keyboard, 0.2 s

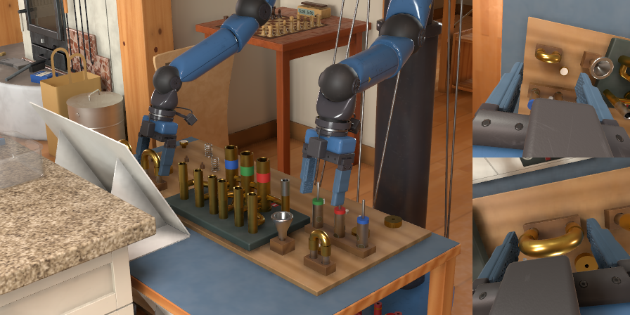R -239 762 1871, -22 95 -20, -65 1 76, 94. L 152 651 1429, -15 98 -14, -66 0 75, 74. Base. Camera 829, -1 37 93, 100 3 0

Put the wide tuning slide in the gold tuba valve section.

R> f1 w1 x40
